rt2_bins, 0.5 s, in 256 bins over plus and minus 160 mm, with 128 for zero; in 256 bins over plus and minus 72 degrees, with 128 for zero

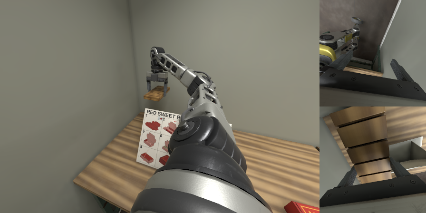R 304 -631 324, 0 6 -100, -100 1 0, 90. L 289 315 282, 1 -26 -97, 100 7 -1, 110. Base. Head -69 29. Camera 73 -85 557, 32 -82 -48, -93 -36 0

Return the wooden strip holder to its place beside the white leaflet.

0 107 83 48 128 128 128 70 128 128 128 128 128 128 0 128 128 128 128 128
